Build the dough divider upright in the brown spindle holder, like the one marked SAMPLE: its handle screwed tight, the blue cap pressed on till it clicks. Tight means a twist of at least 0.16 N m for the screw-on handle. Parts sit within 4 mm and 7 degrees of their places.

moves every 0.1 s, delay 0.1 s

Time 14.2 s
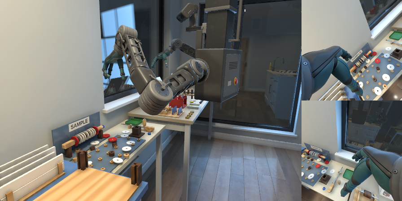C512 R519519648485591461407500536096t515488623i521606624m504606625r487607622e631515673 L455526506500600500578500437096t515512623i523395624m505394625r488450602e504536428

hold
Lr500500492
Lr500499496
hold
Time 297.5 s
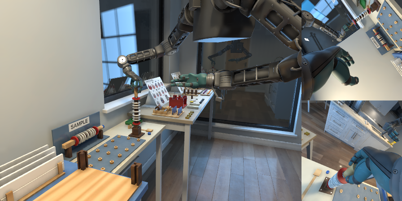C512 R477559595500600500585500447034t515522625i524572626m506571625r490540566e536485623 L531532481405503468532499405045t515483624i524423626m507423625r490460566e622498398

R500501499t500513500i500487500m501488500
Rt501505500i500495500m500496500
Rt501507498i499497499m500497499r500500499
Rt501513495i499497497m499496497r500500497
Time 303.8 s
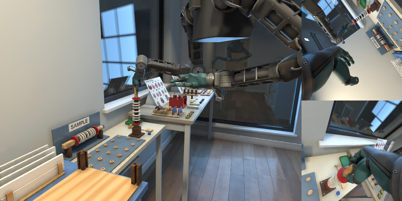C512 R476559595500600500469500595032t514524624i523571625m506571625r490541559e575520578 L531532481405502468532499405045t515483624i524423626m507423625r490460566e622497398

R501501500500449500500
R500500500500445500500r500500503
R500499500499445500500e510444568
R500499500499449500500
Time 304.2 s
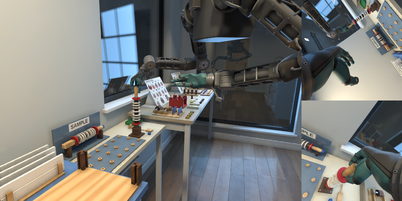C512 R477559595501600501415500553033t515523624i523571625m506572625r490540565e587506600 L531532481405503468532499405045t515483624i524423626m507423625r490460566e622497397

R500499500499453500500
R499500499499458500500e473441548
R499499500499464500500e472454533
R500500501499468500500e470460525
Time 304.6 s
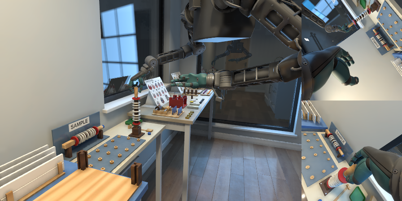C512 R477559595500600501401500485033t515523624i523571625m506572625r490540566e582481625 L531532481405503468532499405045t515483624i524423626m507423625r490460566e622497397

R500500501499469499500e469466519
R498499501500470499500e473479511
R499500501500470500500e484497503
R500500501500470500500e493517495
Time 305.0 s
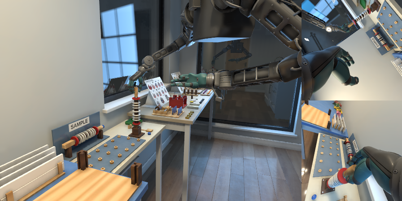C512 R477559595501600501418501442033t515523624i523571625m506572625r490540566e570467634 L531532481405503468532499405045t515483624i524423626m507423625r490460566e622497397

R500499500499465500500e488521494
R500500499499457499500
R499499500500452500500
R499499501500453500500
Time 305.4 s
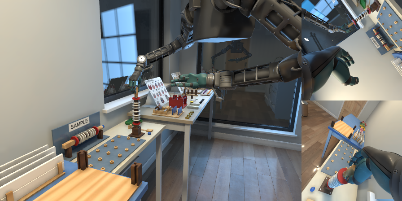C512 R477559595500600500459500409033t515523624i523571625m506572625r490540566e563473632 L531532481405503468532499405045t515483624i524423626m507423625r490460566e622498398

R501500501500455499500
R501500502501453499500
R500500501501449499500
R500500500501446499500
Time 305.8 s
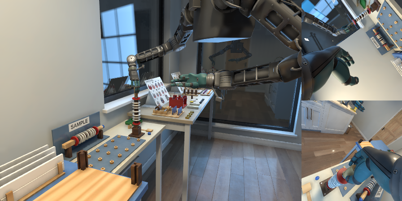C512 R477559595500600500528500404033t515523624i523571625m506572625r490540566e548479629 L531532481405503468532499405045t515483624i524423626m507423625r490460566e622498398

R500501500501447499500
R500501501501464499500
R500500500501485500500
hold
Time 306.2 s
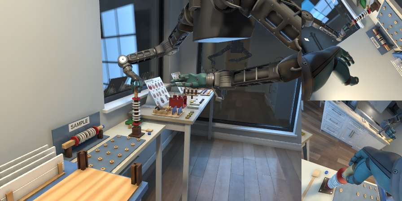C512 R476559595500600499583500445033t515523624i523571625m506572625r490540566e536485623 L531532481405502468532499405045t515483624i524423626m507423625r490460566e622498398

hold
hold
hold
R500501500
R500502500
